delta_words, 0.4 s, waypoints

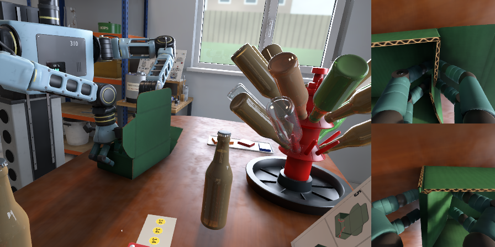R -204 362 712, 15 99 1, 39 -7 92, 45, tips 19 -26 110, 19 35 118, -19 33 116, -19 -26 111. L -98 367 879, 8 100 -5, 53 -1 85, 0, tips 20 8 130, 19 -6 130, -19 -7 131, -19 9 130. Base. Camera 1136, 2 29 96, 100 -7 0

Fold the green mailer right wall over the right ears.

R left 7 down 4 near 12 tipnear 5 cw 3 tipright 4 close 6t500507498i500499501m500501500r500506498 L down 9 tipright 1t500493497i500498502m500506498r500492497 B500500500
